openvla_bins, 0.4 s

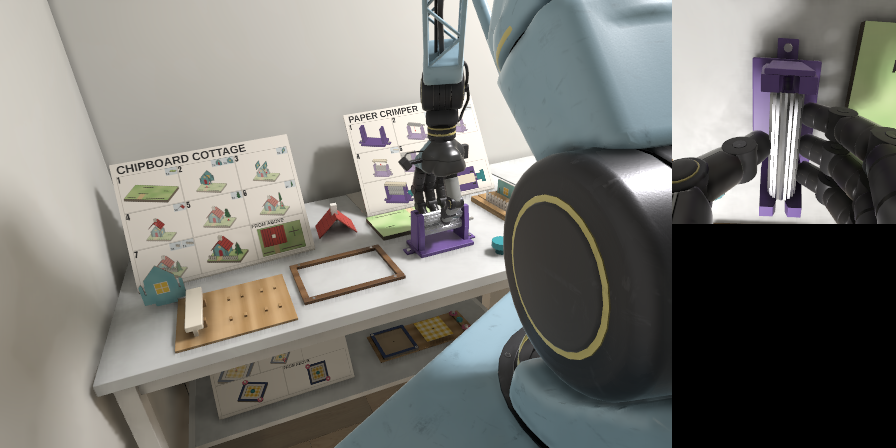R 245 -28 969, 10 89 44, -31 -40 86, 21, tips 0 -23 175, 30 22 178, 0 22 178, -30 21 178. Camera 513, -10 -89 -44

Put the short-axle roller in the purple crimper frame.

127 128 128 128 128 128 38 128 104 138 128 143 133 128 143 133 128 143 133
